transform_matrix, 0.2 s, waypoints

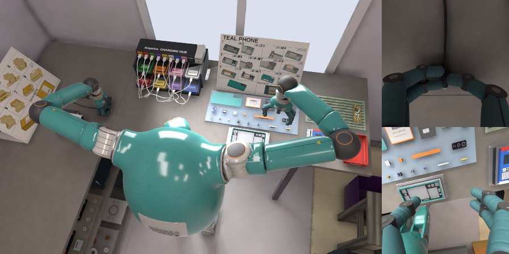R 329 -371 194, -1 0 -100, -19 -98 0, 85, tips 0 -51 146, 12 50 147, -12 50 147. L 344 500 5, -1 -2 -100, 100 -9 -1, 3, tips 0 10 128, 12 -10 130, -12 -10 129. Base. Camera -357 -240 1348, 44 18 -88, 21 -97 -9
right matrix: 0.982 -0.187 -0.010 0.329 -0.187 -0.982 0.000 -0.371 -0.010 0.002 -1.000 0.194; gripper: 0.085; thumb: 0.000 -0.051 0.146; index: 0.012 0.050 0.147; middle: -0.012 0.050 0.147
left matrix: 0.093 0.996 -0.013 0.344 0.996 -0.093 -0.017 0.500 -0.018 -0.011 -1.000 0.005; gripper: 0.003; thumb: 0.000 0.010 0.128; index: 0.012 -0.010 0.130; middle: -0.012 -0.010 0.129
base: 0.000 0.000 0.000

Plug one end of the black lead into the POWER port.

right matrix: 0.982 -0.188 -0.009 0.329 -0.188 -0.982 0.001 -0.370 -0.009 0.001 -1.000 0.193; gripper: 0.084; thumb: 0.000 -0.051 0.145; index: 0.012 0.051 0.146
left matrix: 0.101 0.995 -0.008 0.344 0.995 -0.101 -0.023 0.500 -0.024 -0.005 -1.000 0.017; gripper: 0.000; thumb: 0.000 0.006 0.125; index: 0.012 -0.005 0.128; middle: -0.012 -0.006 0.127
